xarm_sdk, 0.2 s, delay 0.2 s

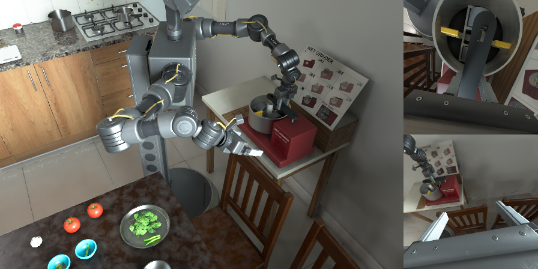R 355 -531 501, 68 44 -59, 58 -81 5, 110. L 584 18 253, -3 5 -100, 85 52 0, 37. Base. Camera 239 -1383 1314, -4 74 -67, 100 5 -1
right.set_servo_cartesian([355.4, -531.1, 501.2, 175.0, -53.8, 39.5])
right.set_gripper_position(850)
left.set_servo_cartesian([584.4, 17.9, 252.9, -180.0, -3.7, 121.5])
left.set_gripper_position(288)
base.move(0.0, 0.0, 0.0)

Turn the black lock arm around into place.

right.set_servo_cartesian([355.2, -531.0, 501.2, 175.0, -53.8, 39.5])
left.set_servo_cartesian([583.7, 17.7, 243.7, -180.0, -3.7, 122.0])
left.set_gripper_position(0)
